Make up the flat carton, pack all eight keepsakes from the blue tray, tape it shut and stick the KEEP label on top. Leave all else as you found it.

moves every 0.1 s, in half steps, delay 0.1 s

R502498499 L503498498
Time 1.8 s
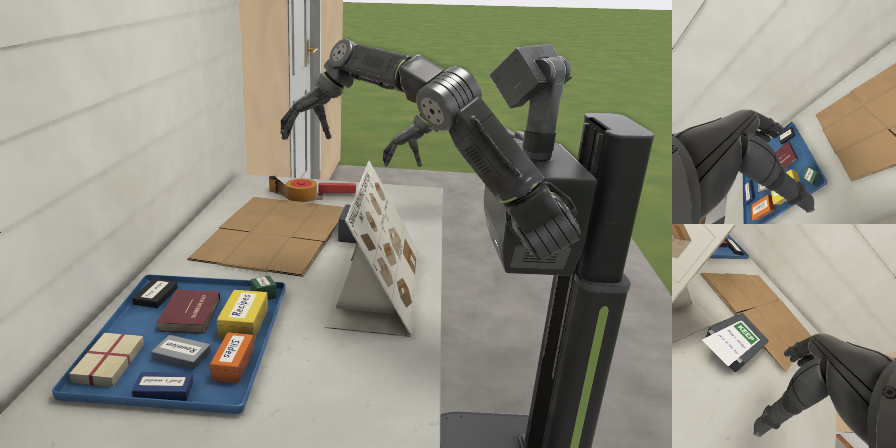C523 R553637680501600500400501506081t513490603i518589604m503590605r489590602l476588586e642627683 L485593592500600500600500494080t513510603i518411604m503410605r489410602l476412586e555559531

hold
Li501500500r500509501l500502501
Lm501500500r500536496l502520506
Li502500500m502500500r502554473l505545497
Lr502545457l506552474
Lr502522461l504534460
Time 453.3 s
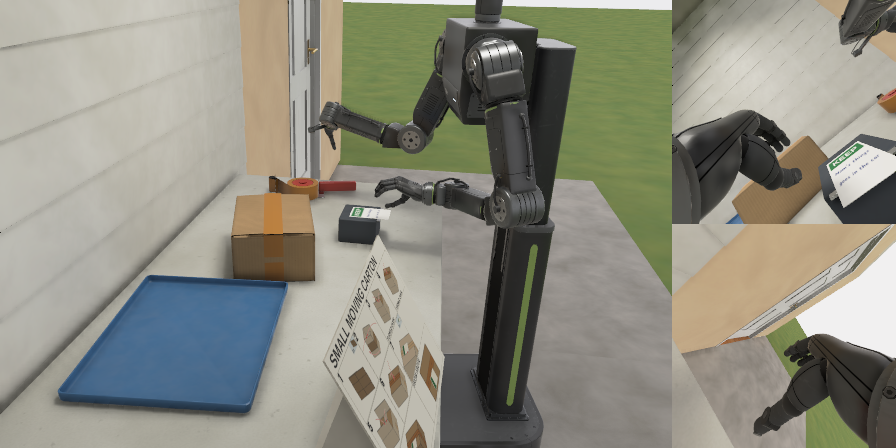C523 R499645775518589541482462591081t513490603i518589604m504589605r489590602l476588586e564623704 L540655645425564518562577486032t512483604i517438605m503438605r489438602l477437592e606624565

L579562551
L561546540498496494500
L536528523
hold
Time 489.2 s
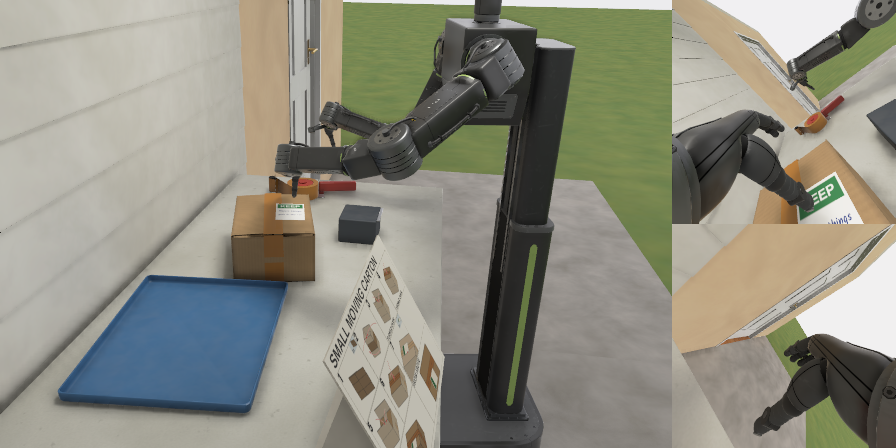C523 R499645775518589541482462591081t513490603i518589604m504589605r489590602l476588586e565623704 L474635632495588547509548412080t512510603i520411604m506410605r492466556l482467551e534590548

R502462499e497462500 L502462499e497462502
R503444500e497448500 L504444499e498446501
R504436499e496444501 L504434499e497440500
R503436500e496444501 L504434499e497442500
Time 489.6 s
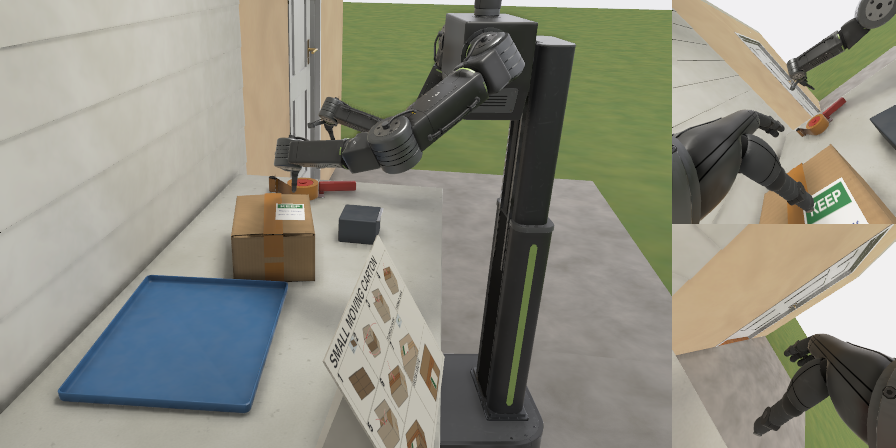C523 R499639775518589541482462591081t513490603i518589604m504589605r489590602l476588586e565617704 L474629632495588547509548412080t512510603i520411604m506410605r492466556l482467550e533582548

R502440499e497444502 L502440499e497444502
R502442499e497444502 L502442499e498446504
R502444499e498444501 L502446499e498446504
R502454499e499444498 L502454499e500452507
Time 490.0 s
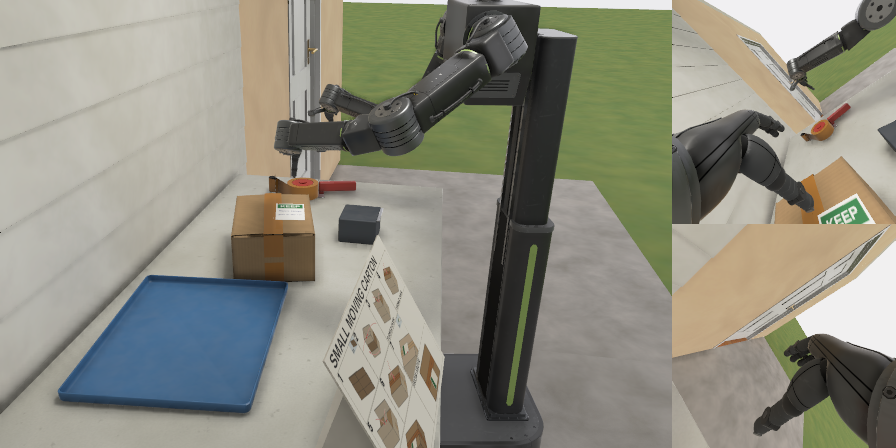C523 R499629775518589541482462591081t513490603i518589604m504589605r489590602l476588586e565608704 L474619632495588547509547412080t512510603i520411604m506410605r492466556l482467550e533573548

Re499460498 L502472499e499468508
hold
L503496500
R502496499
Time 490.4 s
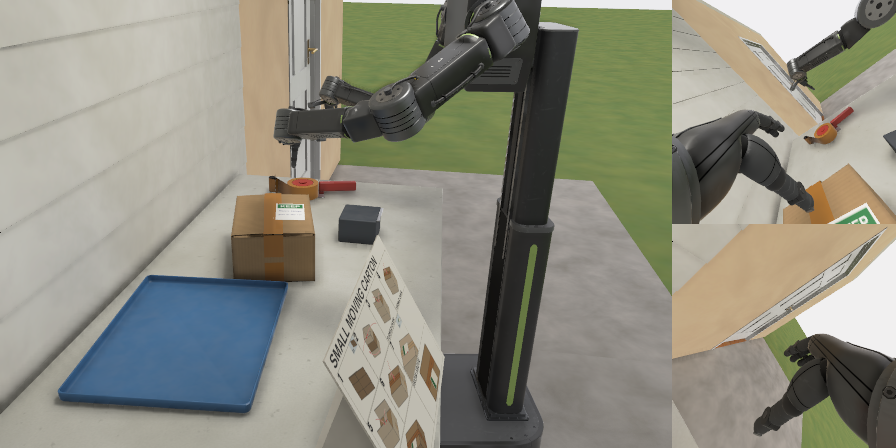C523 R499625775518589541482462591081t513490603i518589604m504589605r489590602l476588586e565603704 L474615632495588547509548412080t512510603i520411604m506410605r492466556l482467550e534569548

hold
hold
hold
hold
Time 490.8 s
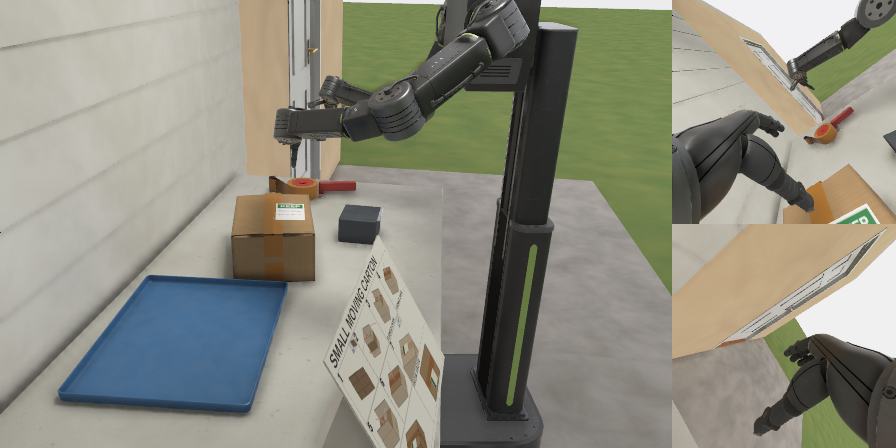C523 R499624775518589541482462591081t513490603i518589604m504589605r489590602l476588586e565603704 L474615632495588547509548412080t512510603i520411604m506410605r492466556l482467550e533569548

B499503498
B495510493
B491520486
B487530478
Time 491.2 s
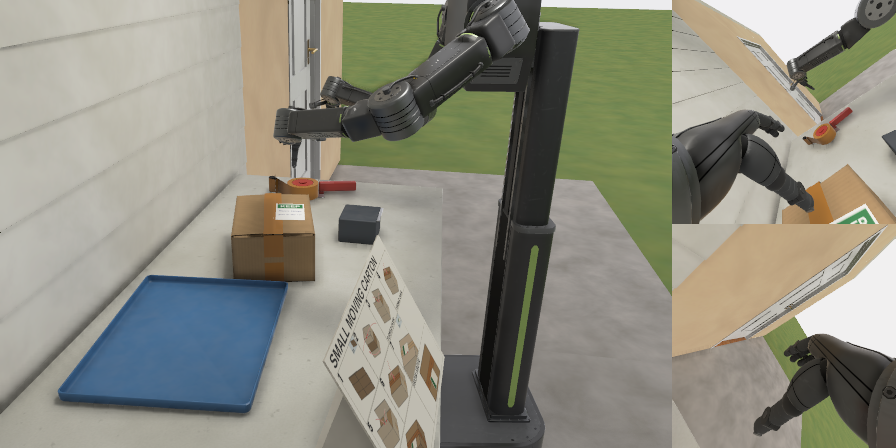C523 R503625774519589541484462591081t513490603i518589604m504589605r489590602l476588586e568603701 L475615632496588547508547412080t512510603i520411604m506410605r492466556l482467550e534569545

B483539472
B480547467
B477553462
B475558458
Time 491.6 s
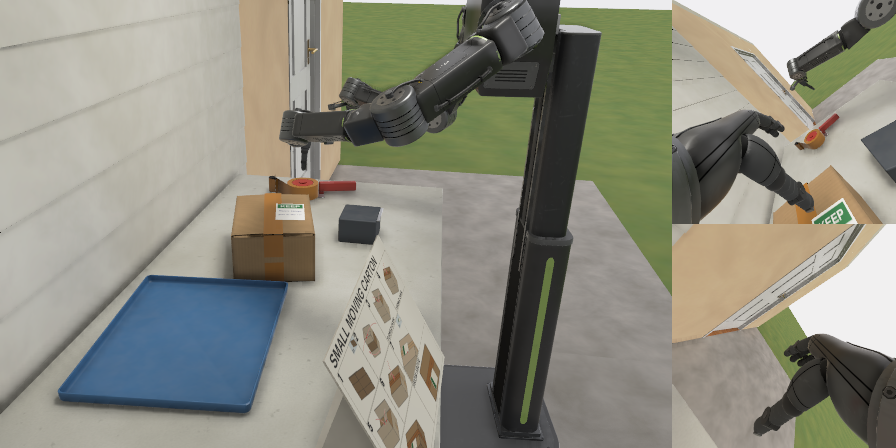C523 R525624763522589539493462592081t513490603i518589604m504589605r489590602l476588586e583603685 L484614624501588548499548412080t512510603i520411604m506410605r492466556l482467550e533569534

B474561456
R502498499 B474563455
B474563455
B475561456
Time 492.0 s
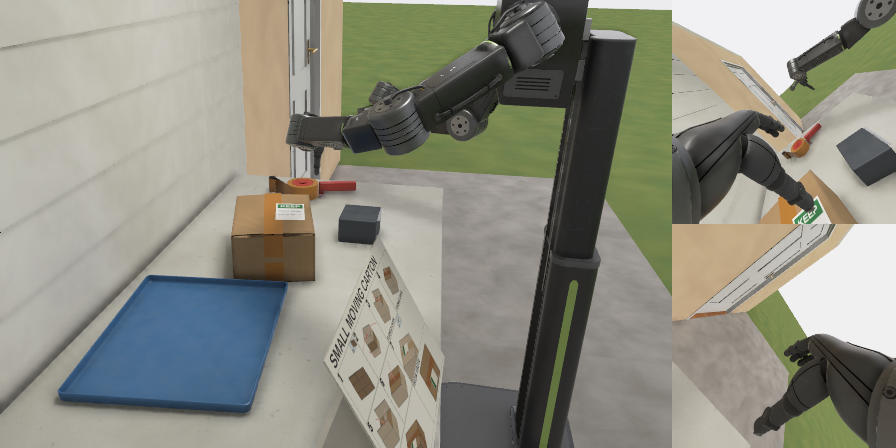C523 R553624746527589536505462592081t513490603i518589604m504589605r489590602l476588586e600603661 L494614614507588547487547413080t512510603i520411604m506410605r492466556l482467550e531569518

B476558459
B478552463
B480545468
B484537473
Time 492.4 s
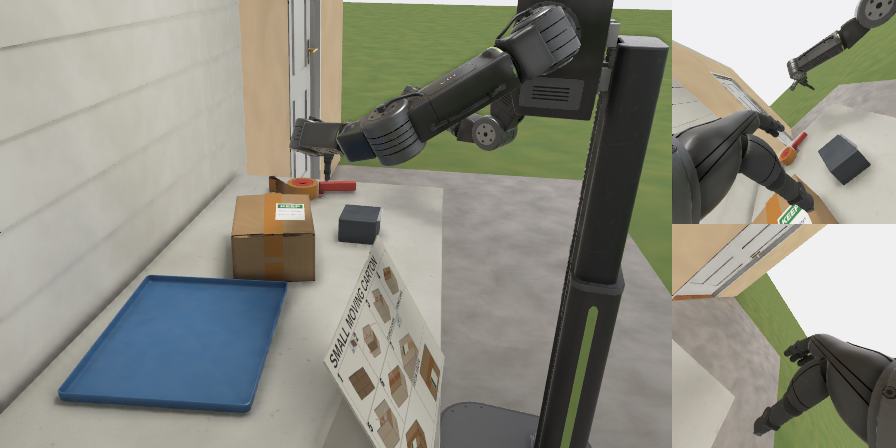C523 R573624730531589533514461591081t513490603i518589604m504589605r489590602l476588586e609603644 L500614604512588546479548415080t512510603i520411604m506410605r492466556l482467550e528569508

B488528480
B492518487
hold
hold
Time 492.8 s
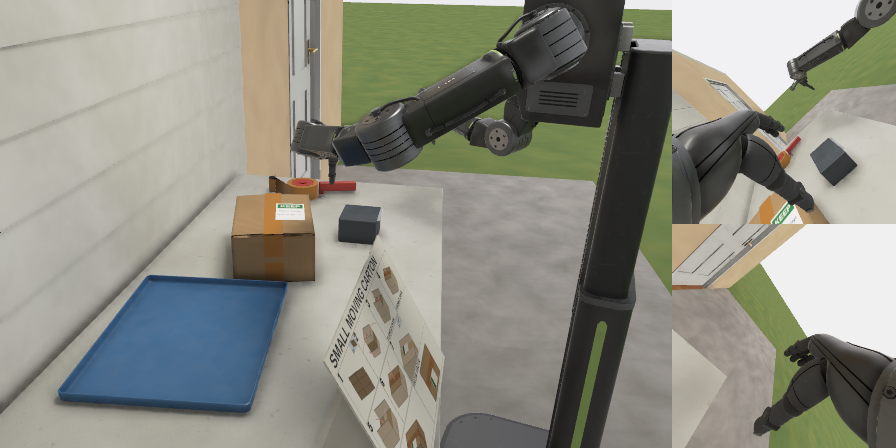C523 R582624721532589531519461590081t513490603i518589604m504589605r489590602l476588586e615603631 L503615599514588546474548416080t512510603i520411604m506410605r492466556l482467550e525569500

hold
hold
hold
hold
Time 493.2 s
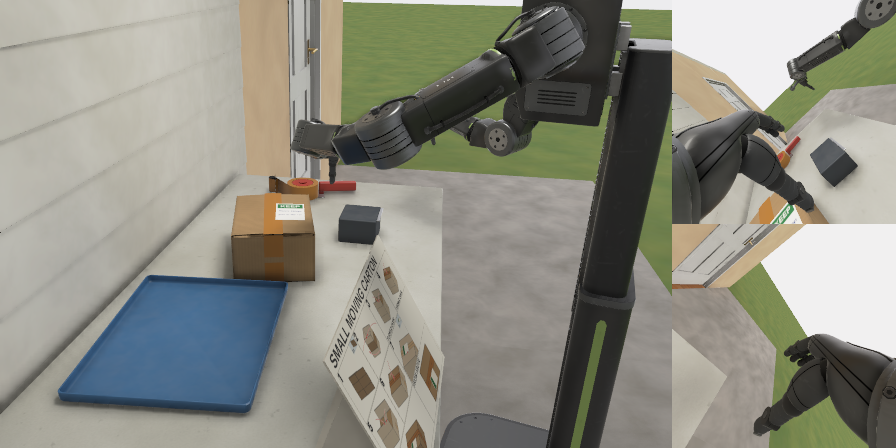C523 R582625723532589531519462590081t513490603i518589604m504589605r489590602l476588586e615603631 L503615601514588545474547416080t512510603i520411604m506410605r492466556l482467550e525569500

hold
hold
hold
hold
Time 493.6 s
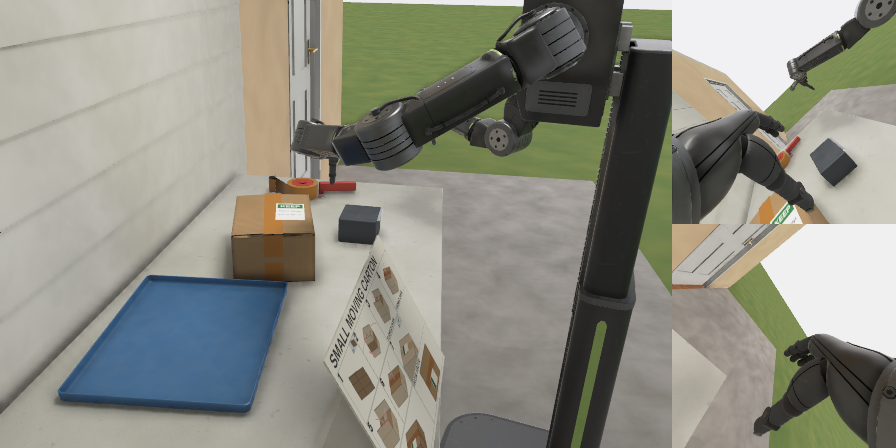C523 R582624722532589531519462590081t513490603i518589604m504589605r489590602l476588586e615603631 L503615600514588545474548416080t512510603i520411604m506410605r492466556l482467550e525569500

hold
L493496487506492498500t500499500i500503501m500502500
L480494472511482495500t500494501i500511501m500508500
L455492444521464488500t500489501i500516501m500513500
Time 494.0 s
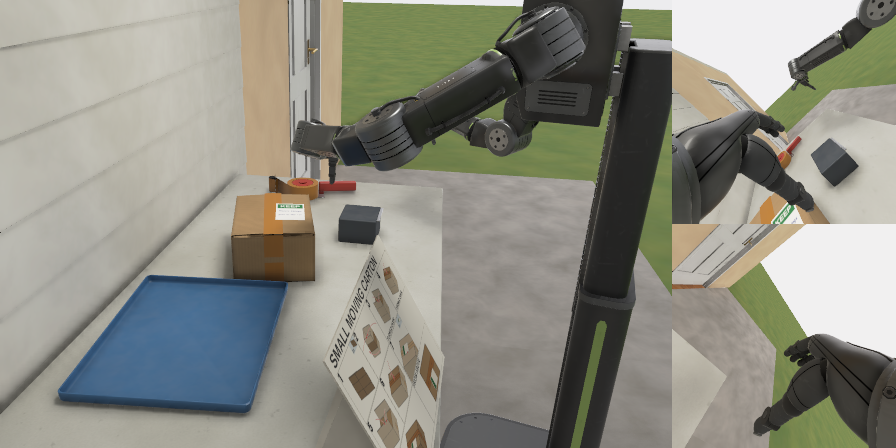C523 R582624722532589531519462590081t513490603i518589604m504589605r489590602l476588586e615603631 L502614599513587548478550416080t512508604i520415605m506413605r492466556l482467550e526570498

L430492417527446486500t500485501i500514501m500513501
L413496390526434484500t500488500i500512500m500513500
L408500372521430485500t500489500i500512500m500512500
L411506362515430487500t500488500m500512500
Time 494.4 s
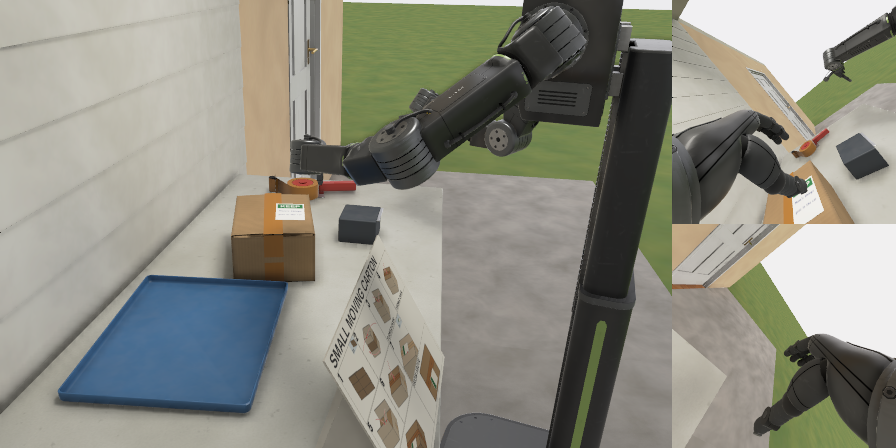C523 R582624722532589531519462590081t513490603i518589604m504589605r489590602l476588586e615603631 L489613584503579562510561422049t512493605i520432605m506430605r492466556l482467550e534574484

L417512358508432487500t501488499i500503499m500504499r500500499l500500499
L425516355499434488500t500499500i500502500m500501500r499500500
L434518353495438489500t500498500m500502500r500500501
L444520348489440488500t501489498i500507499m500507499r500500499
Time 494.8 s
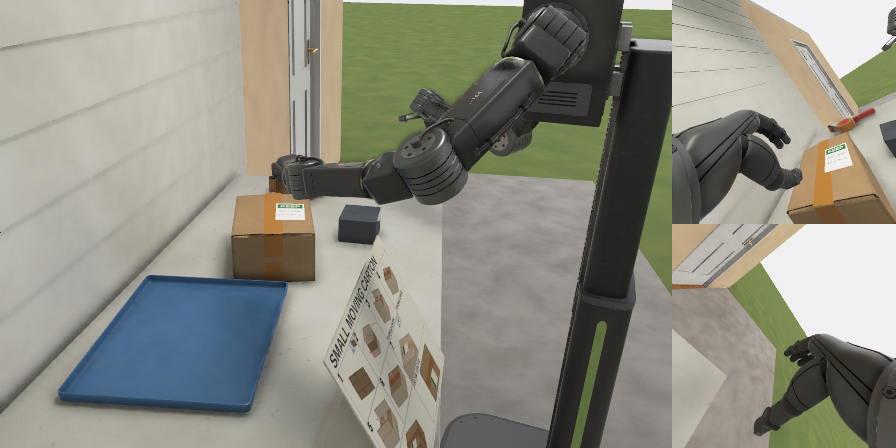C523 R582624722532589531519462590081t513490603i518589604m504589605r489590602l476588586e615603631 L475615560485578561542561433037t513486604i520437605m506435605r491466555l482467550e542573470

L453522346485444486500t500499500i500501500m500502500r501500500
L465522343483446483500t500501500i500499500
L474522341480448482500m500498501r500500501l500500501
L487520342476452480500
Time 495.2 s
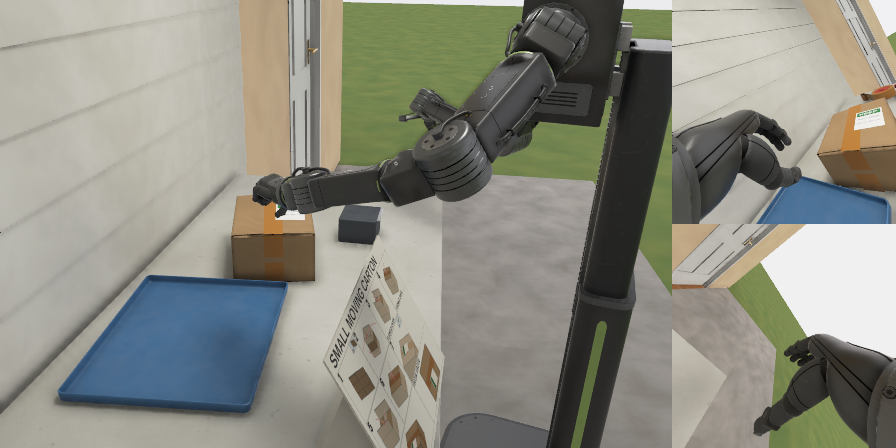C523 R582624722532589531519462590081t513490603i518589604m504589605r489590602l476588586e615603631 L468619534475584548566551445033t513483604i520438605m506437605r492466555l482467550e547565458

L497520342472454478500
L510516343470458475500
L521512342470460472500
L532508349471464469500
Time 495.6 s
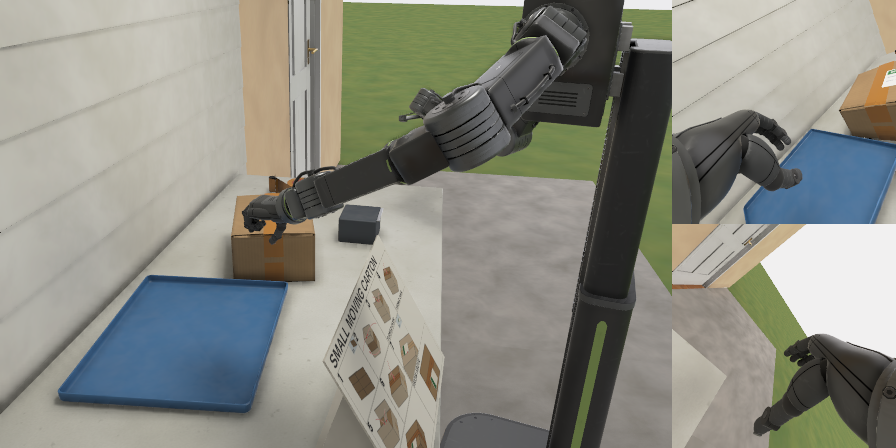C523 R582624722532589531519461590081t513490603i518589604m504589605r489590602l476588586e615603631 L468622509478593528584533456034t513484604i520438605m506437605r492466556l482467550e548548450

L541504359471468469500e516416471
L550500371471470467500e534442468
L564498380472474461500
L575492392473480455500
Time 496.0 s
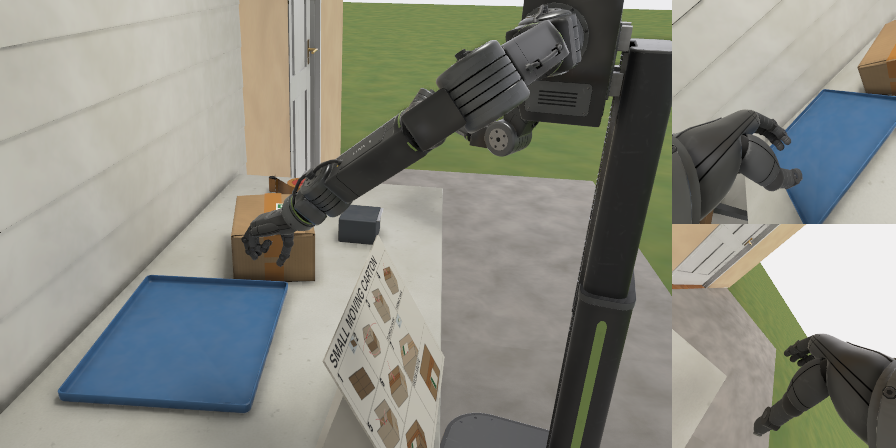C523 R582624722532589531519461590081t513490603i518589604m504589605r489590602l476588586e615603631 L475623485491599509595511470034t513484604i520438605m506437605r492466556l482467550e553536445

L591480400473486448500
L604466408474490440500
L617450426476494436500
L618440442480498435500
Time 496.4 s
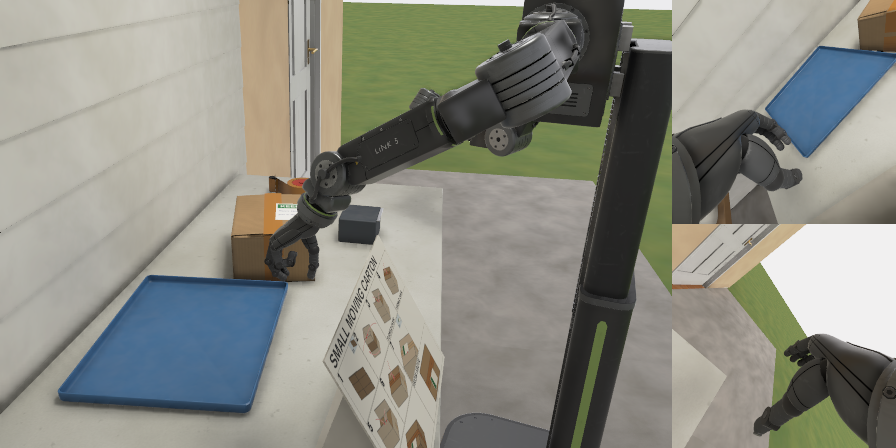C523 R582624722532589531519461590081t513490603i518589604m504589605r489590602l476588586e615603631 L492619468522597495595477479034t513484604i520438605m506437605r492466556l482467550e564534439

L599444466487500445500
L570456481492502459500e525502494
L540472494497502475500
hold
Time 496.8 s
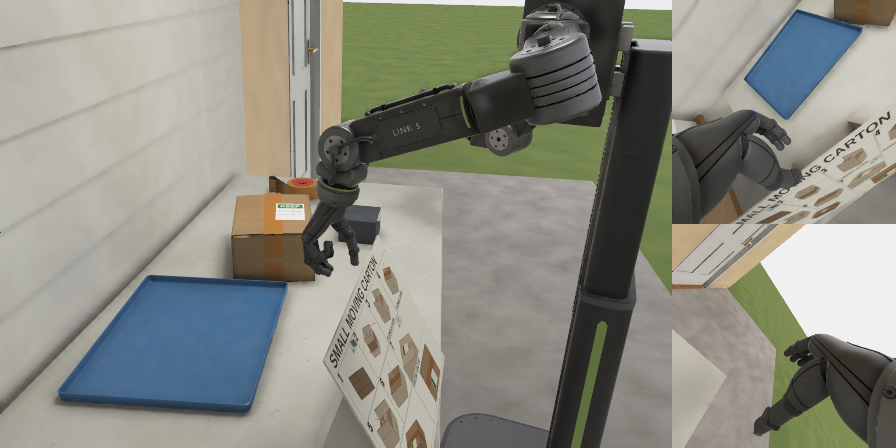C523 R582624722532589531519461590081t513490603i518589604m504589605r489590602l476588586e615602631 L506611464546588490586453481034t513484604i520438605m506437605r492466556l482467550e570534437

hold
hold
hold
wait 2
L504498502
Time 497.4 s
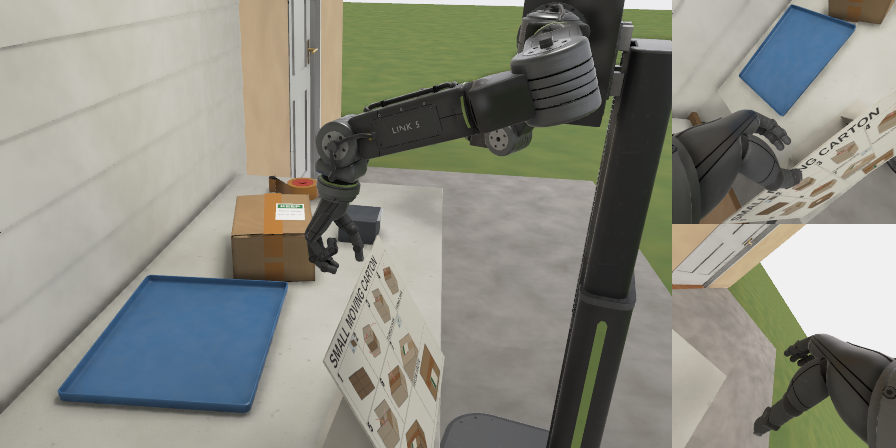C523 R582624722532589531519461590081t513490603i518589604m504589605r489590602l476588586e615602631 L507610464548587489585451480034t513484604i520438605m506437605r492466556l482467550e570534437

hold
hold
hold
hold
L501498502
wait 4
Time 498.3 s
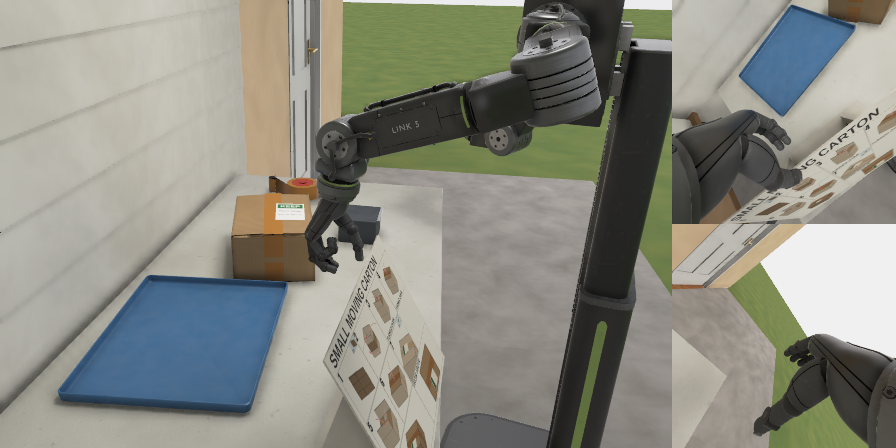C523 R582624722532589531519461590081t513490603i518589604m504589605r489590602l476588586e615602631 L507610464548587489585451480034t513484604i520438605m506437605r492466556l482467550e570534437

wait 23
L513516501t500496500i500503500m500504500
L522536499t500495500i500504500m500505500
L530554498t500495500i500504500m500505500
L533560498t500496500i500504500m500504500
L533558498498502501500i500501500m500502499r500500499
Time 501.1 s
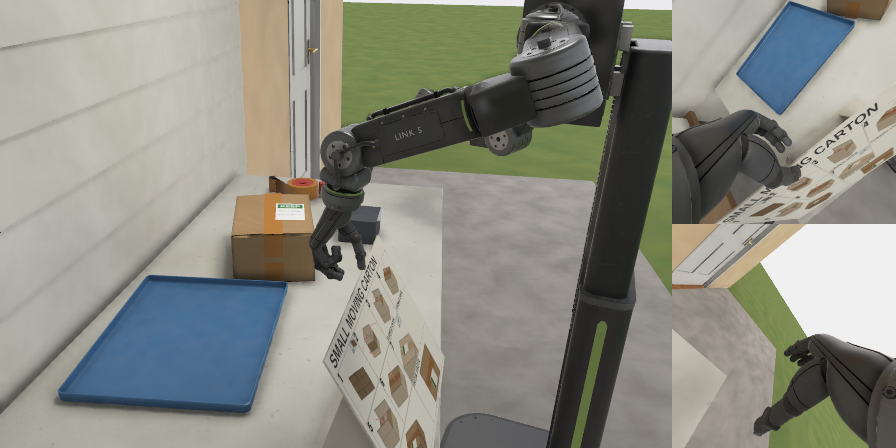C523 R582624722532589531519461590081t513490603i518589604m504589605r489590602l476588586e615602631 L510616463548587489585451480025t513479604i520441605m506442605r492466556l482467550e570534437

L530552501t501485496i499507498m499508497r500500498l501500498
L523534501t500499500i500501500m500501500r500500499l501500500
L513518501500500500500t501488497i500506499m500506499r500500499l500500499
Lt499506502i501498501m500497502r500500501l500500501
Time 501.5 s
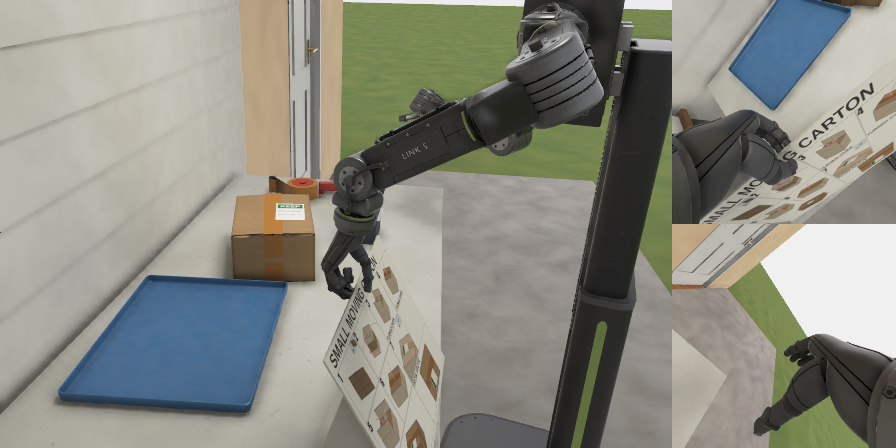C523 R582624722532589531519461590081t513490603i518589604m504589605r489590602l476588586e615602631 L513624463547587488585451480011t513471603i519446604m505447604r492466555l482467549e570534437

Lt500503501i501500501m500501501
Lt499501502i500502501m500503501
hold
Lt500496500i500505500m500505500
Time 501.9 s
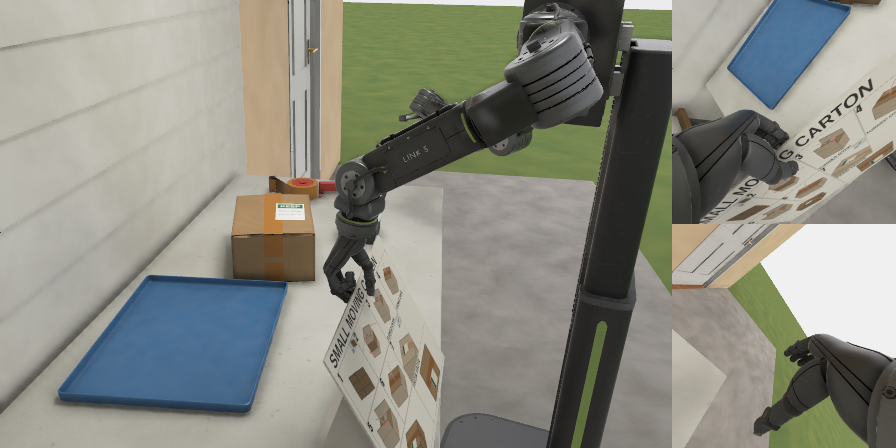C523 R582624722532589531519461590081t513490603i518589604m504589605r489590602l476588586e615602631 L514625463548587489585451480012t513473604i520447605m505449605r492466556l482467550e570534437

Lt500495500i500505500m500501500
Lt500495500i500505500
Li500506500
Lt500495500i500501500
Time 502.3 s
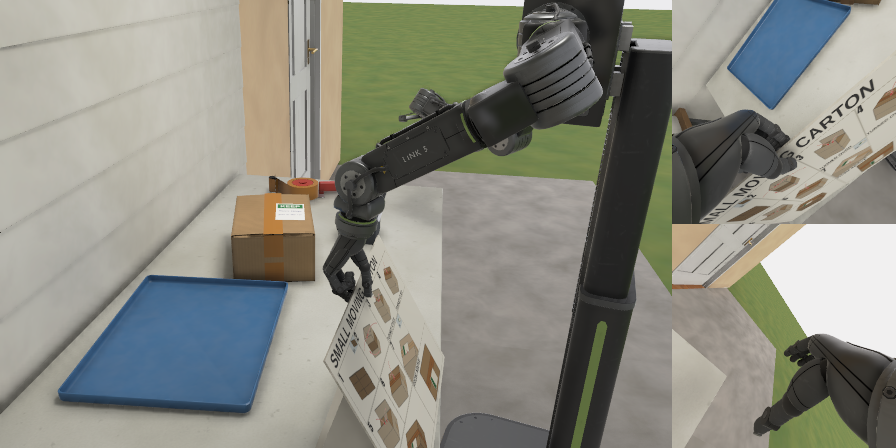C523 R582624722532589531519461590081t513490603i518589604m504589605r489590602l476588586e615602631 L514625463548587489585451480003t513467605i520452606m505451606r492466556l482467550e570534437

Lt501492497i499505498m500505498r500500499l500500499
Lt503479490i497511495m499511495r500500498l500500498
Lt505470481i496519491m499517491r500500497
Lt505469480i496519490m499516491l501500498
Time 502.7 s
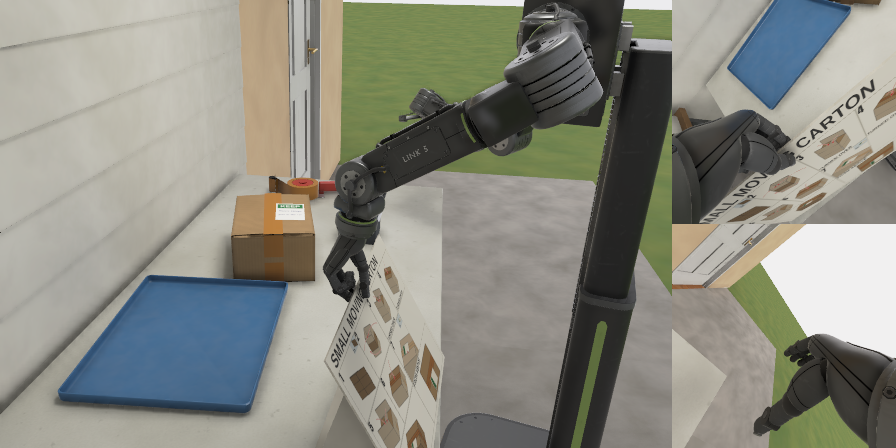C523 R582624722532589531519461590081t513490603i518589604m504589605r489590602l476588586e615602631 L514625463548587489585451480000t513463604i520453606m505453605r492466554l482467549e570534437

Lt505469480i496520489m499517490r500500498l501499498
Li497520490r500500498
Lr500500498l500500498
Lm498516491r500500498l500500498
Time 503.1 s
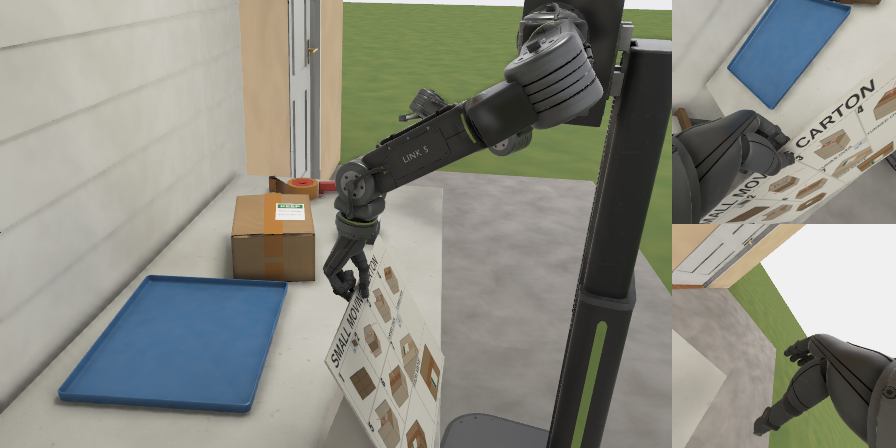C523 R582624722532589531519461590081t513490603i518589604m504589605r489590602l476588586e615602631 L514625463547587489585451480000t513463603i519454605m506454604r492466551l483466547e570534437

hold
L504482502r500500498l500500498
L502462503
L502442513
L504430529r500499499l500499499
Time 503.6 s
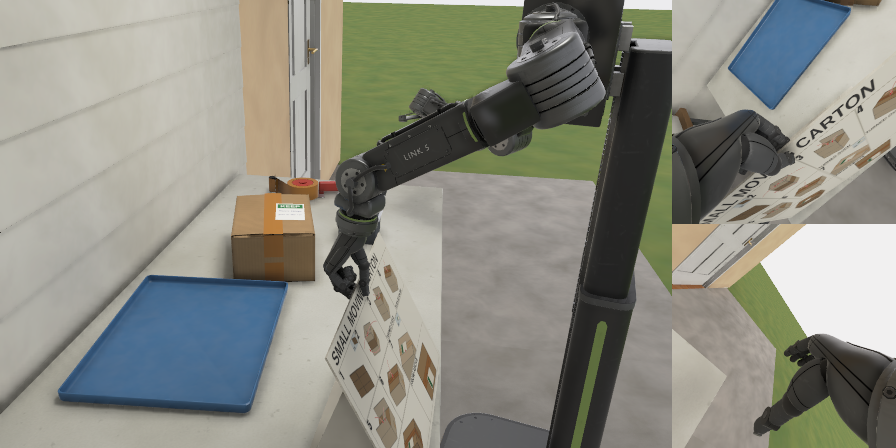C523 R582624722532589531519461590081t513490603i518589604m504589605r489590602l476588586e615602631 L514622463547587489585451480000t513463604i519454605m506454605r492466549l482467544e572534437

L506442563
L507462596
L509484622
L507494633500498497500i497518491r499499499l500499499
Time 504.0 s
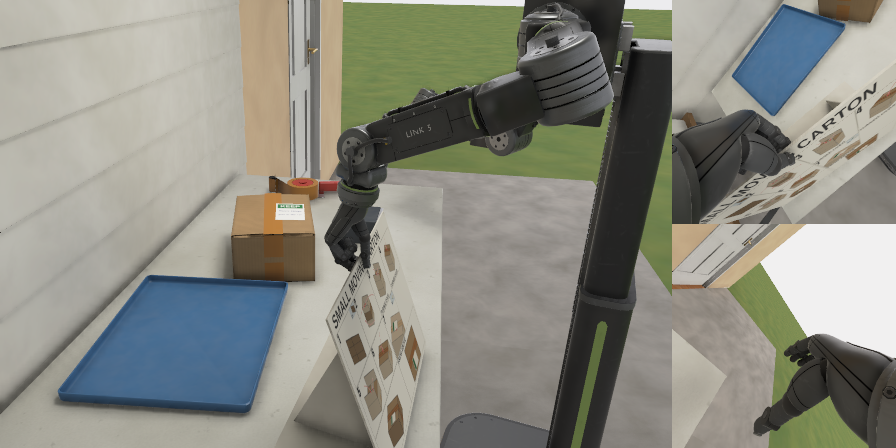C523 R582624722532589531519461590081t513490603i518589604m504589605r489590602l476588586e615602631 L514614474547587488585452480000t513464604i519454605m506454604r492466548l482466544e570533437

L508498637
L509498639502498499500
L511496638
L511496638500498500500
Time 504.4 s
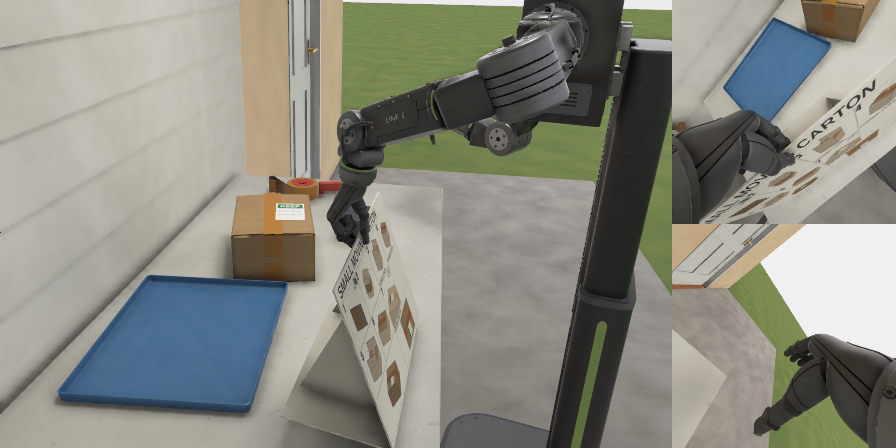C523 R582624722532589531519461590081t513490603i518589604m504589605r489590602l476588586e615602631 L515614496548587489585451481000t513464604i519454605m506454605r491465547l482465543e556534443

L511496638e394502569
L511498638500498500500
L508496637
L509498636502496499500
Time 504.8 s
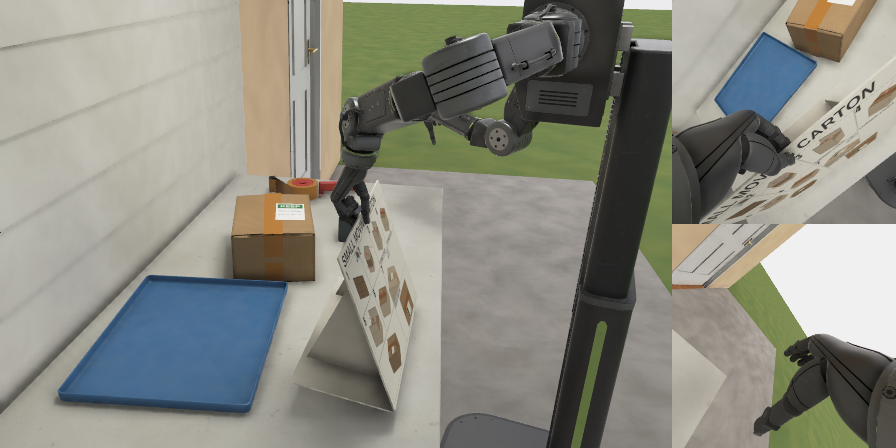C523 R582624722532589531519461590081t513490603i518589604m504589605r489590602l476588586e615603631 L516614519548587489585451482000t513464604i519454605m506454605r491465547l482465543e538535456

L509496636
L509498636
L509498636501498502500e427506621
L509498636
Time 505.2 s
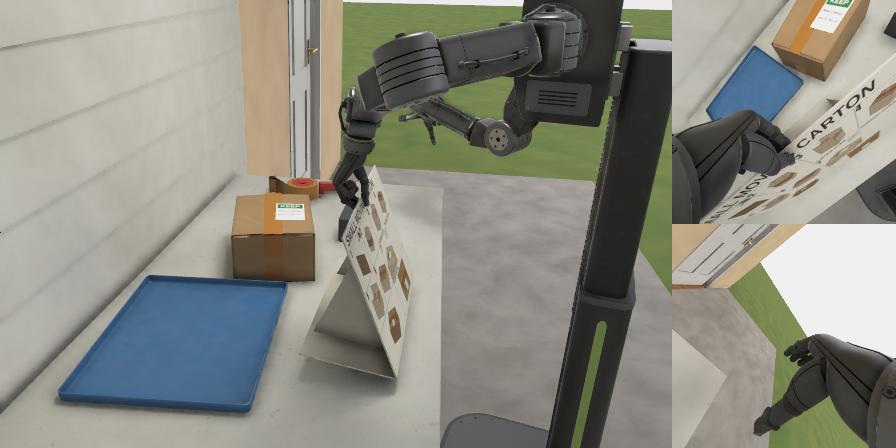C523 R582624722532589531519461590081t513490603i518589604m504589605r489590602l476588586e615603631 L517614542548587490585451483000t513464604i519454605m506454605r491465547l482465543e525537474

L509496636501498502500e447504635
L509496636e456496638
L509496636e466494638
L509496632503498500500t504468480m498516490r500499499e478498637
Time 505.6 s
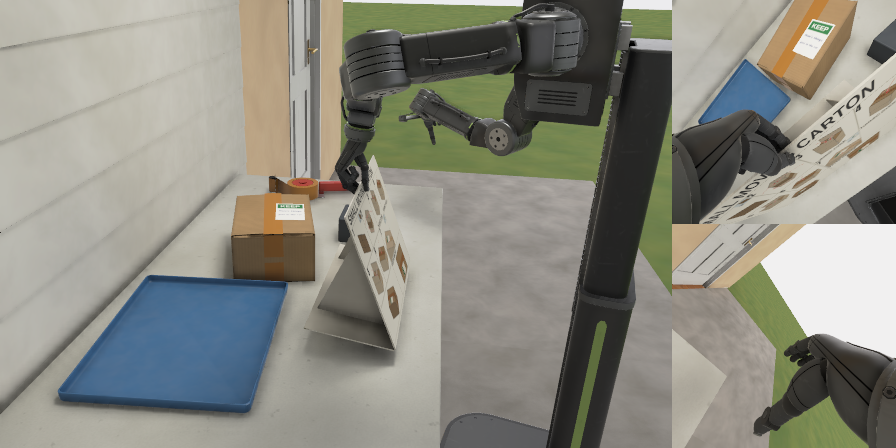C523 R582624722532589531519461590081t513490603i518589604m504589605r489590602l476588586e615602631 L518614564548587490586451484000t513464604i519454605m506454605r491465547l482465543e516537496

L509496615
L507496589e496498590
L504498554500498500500e499496557
L502498526e500494534
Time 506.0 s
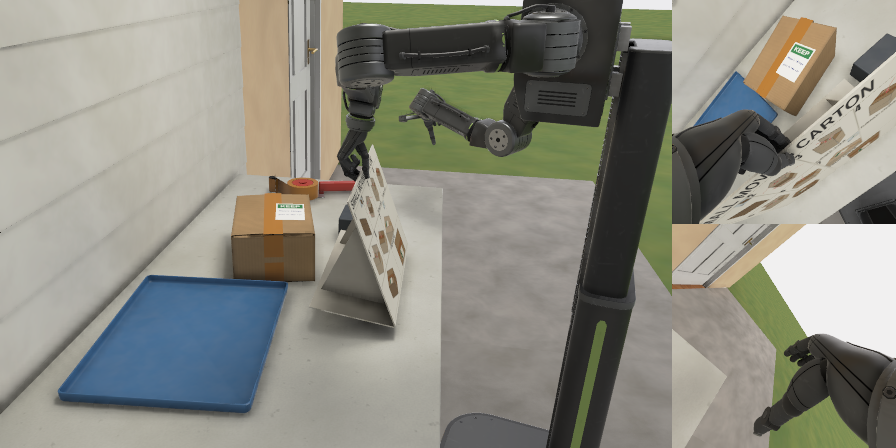C523 R582625722532589531519462590081t513490603i518589604m504589605r489590602l476588586e615603631 L519614583548587491586451485000t512464604i519454605m505454604r491464547l482465543e515537513

hold
hold
hold
hold
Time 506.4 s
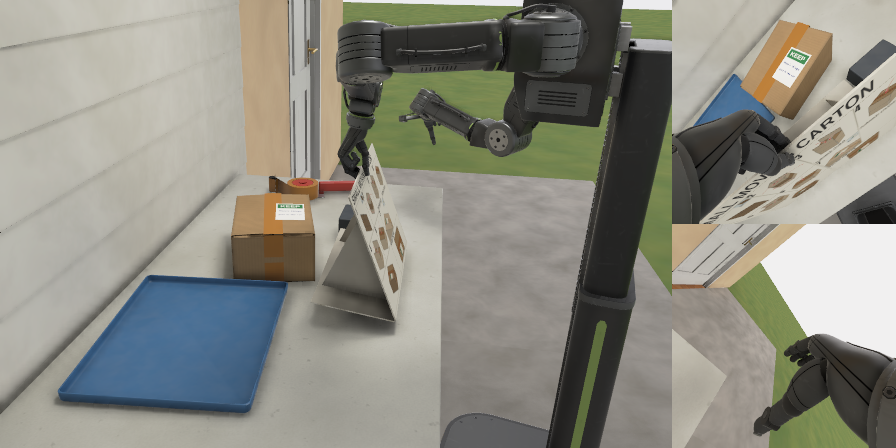C523 R582624722532589531519462590081t513490603i518589604m504589605r489590602l476588586e615603631 L519614585548587491586451485000t512464604i519454605m505454604r491464547l482465543e515536514

hold
hold
L501498494
hold
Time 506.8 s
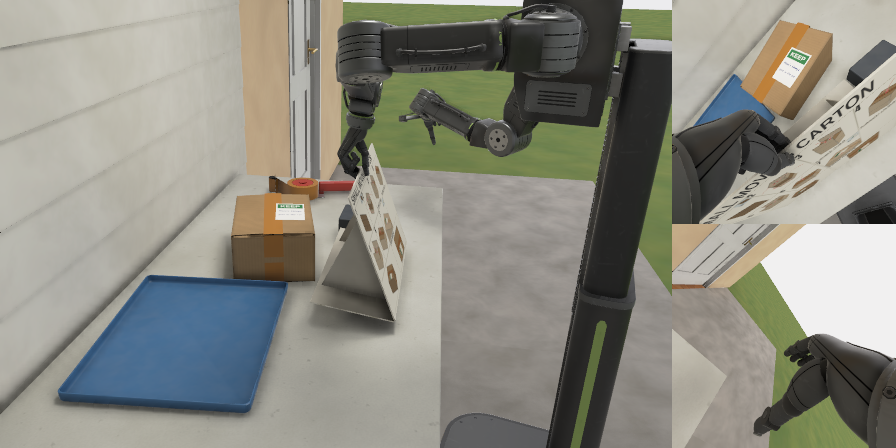C523 R582625722532589531519462590081t513490603i518589604m504589605r489590602l476588586e615603631 L519614585548587491586451485000t512464604i519454605m505454604r491464547l482465543e515536514

hold
L502498496
hold
hold
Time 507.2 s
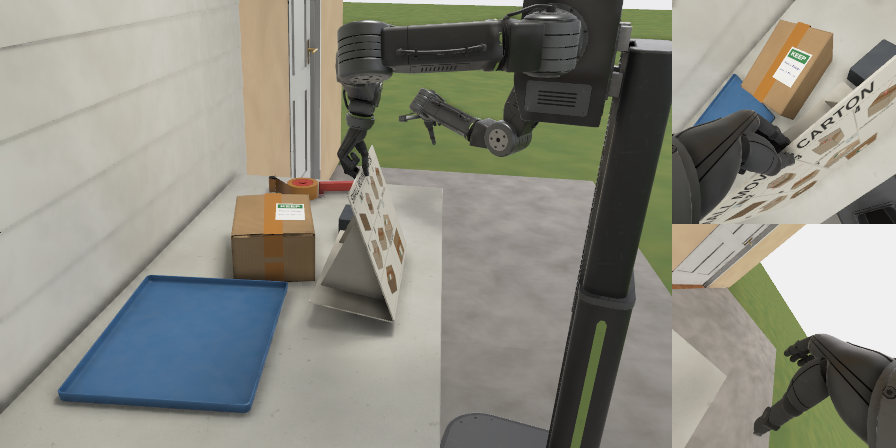C523 R582624722532589531519462590081t513490603i518589604m504589605r489590602l476588586e615603631 L519614585548587491586451485000t512464604i519454605m505454604r491464547l482465543e515536514

hold
Lt503468480i497517491
hold
hold
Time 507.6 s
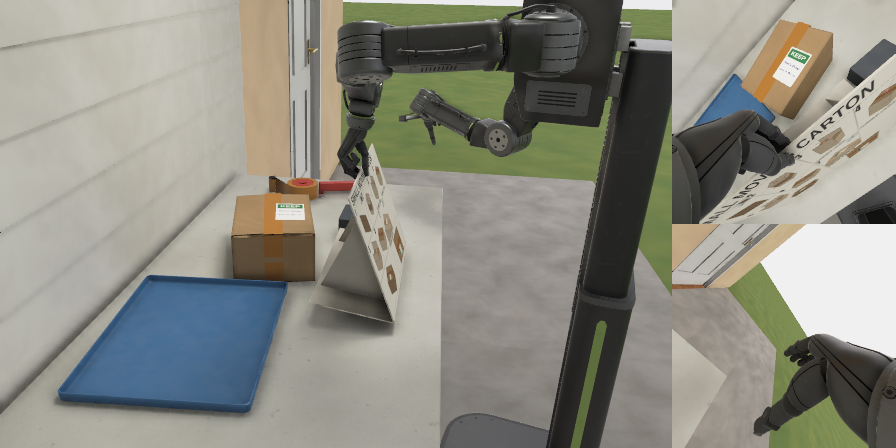C523 R582624722532589531519462590081t513490603i518589604m504589605r489590602l476588586e615603631 L519614585548587491586451485000t512464604i520454605m505454604r491464547l482465543e515536514

Li496515493
hold
L510502497
L527512493t504468480i497516492
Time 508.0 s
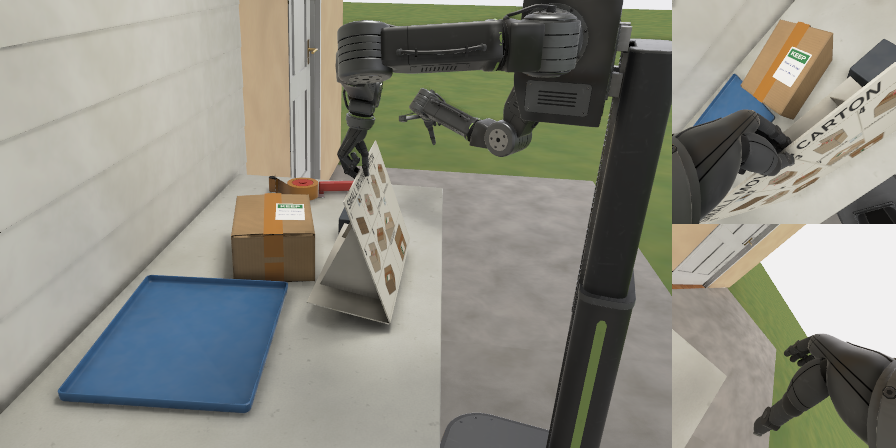C523 R582624722532589531519462590081t513490603i518589604m504589605r489590602l476588586e615603631 L519614585548587491586451485000t512464604i519454605m505454604r491464547l482465543e515536514

L540524491
L545532490
L536536491i497518491
L516534496
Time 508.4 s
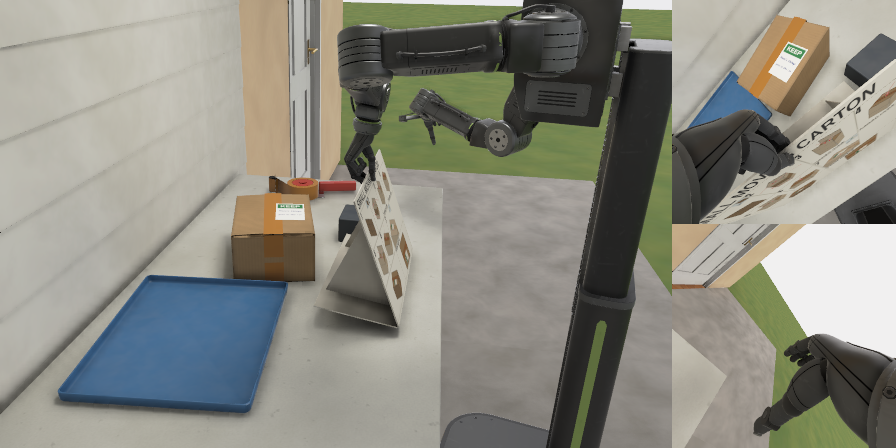C523 R582624722532589531519462590081t513490603i518589604m504589605r489590602l476588586e615603631 L525618584548587491586451485000t512464604i518454605m505454604r491464547l482465543e515539514

L494526499
L477520502i496515493
L470516502
L468514503
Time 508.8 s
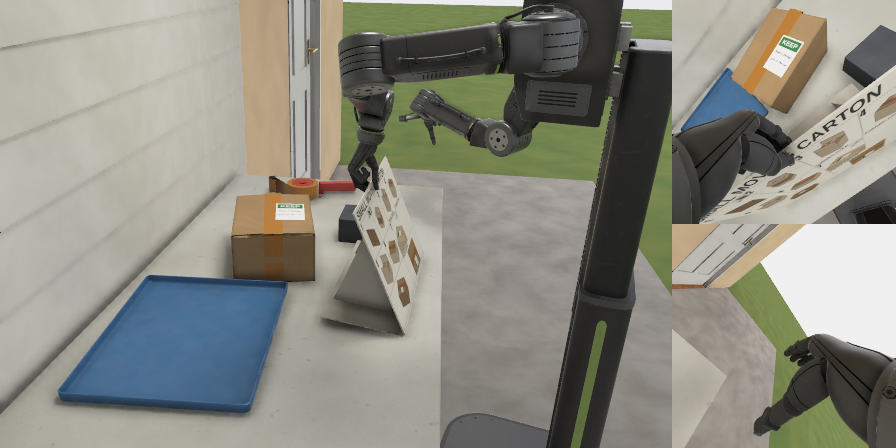C523 R582625722532589531519462590081t513490603i518589604m504589605r489590602l476588586e615603631 L524623584548587491586451485000t512464604i521455605m505454604r491464547l482465543e515542515

L474510502
L483506500
hold
hold
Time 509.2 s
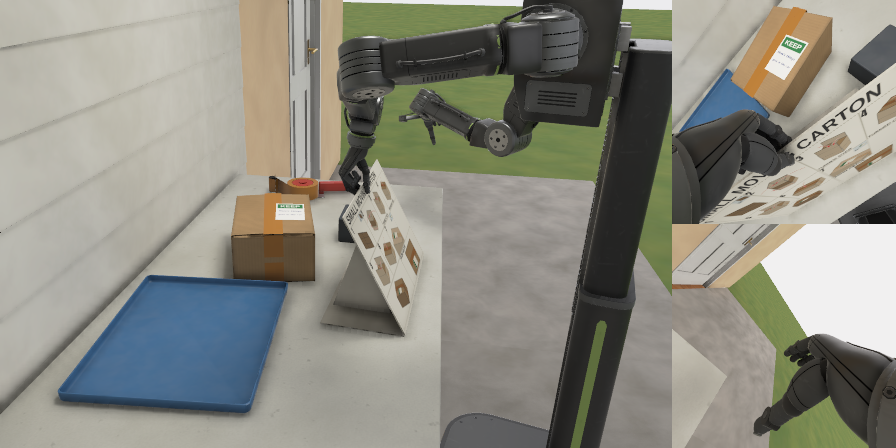C523 R582624722532589531519462590081t513490603i518589604m504589605r489590602l476588586e615603631 L519625585549587491586451485000t512464604i522455605m505454604r491464547l482465543e516543516

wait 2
Lt504470481i495514493m499515491
Lt501484493i497507497m500508496
Lt499500500i499500500m499500500
Lt499501500i499499500m500499500
Lt499501500i500498500m499499500
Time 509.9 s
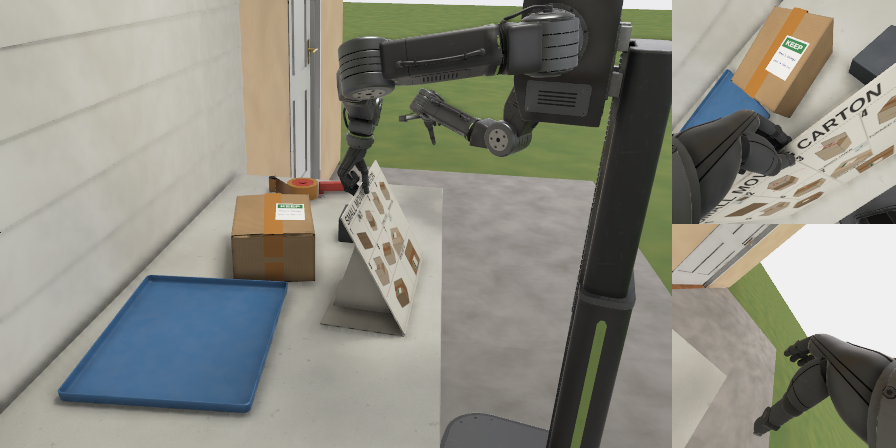C523 R582624722532589531519462590081t513490603i518589604m504589605r489590602l476588586e615603631 L519625585548587491586451485000t512466604i521453606m505453605r491464547l482465543e516543516

Lt500501499m500498499
Lt500503500i501497500m500497500
Lt500510500i500491500m500490500r500500501l500501501
Lt500511500i500489499m500488500r500502505l501502505
Lt501508500i498492499m500491500r500501504l500501503
